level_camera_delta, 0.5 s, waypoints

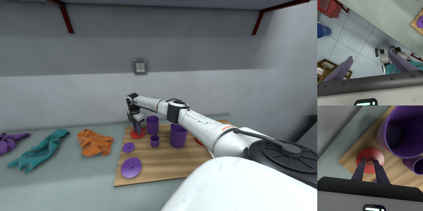R -149 543 550, 0 100 0, 71 0 -70, 32. L -394 169 -134, 0 100 0, 68 0 74, 128. Base. Head -47 31. Camera 580, 0 51 86, 100 0 0

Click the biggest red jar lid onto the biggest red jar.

R500500500500500500468 L500500500 B500500500
